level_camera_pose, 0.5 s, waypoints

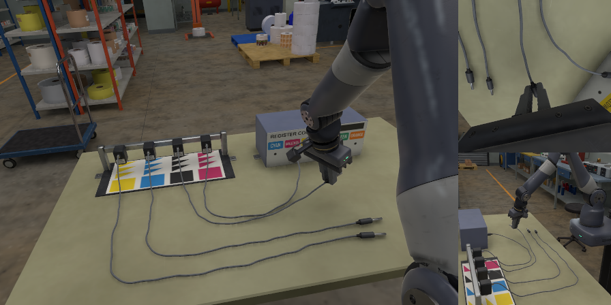R 241 473 625, 26 95 18, -58 0 82, 12. Base. Camera 545, -3 52 85, 100 5 0
R560618406526595518442500582012 B500500500

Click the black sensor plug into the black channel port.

R568612420514595528412499547000
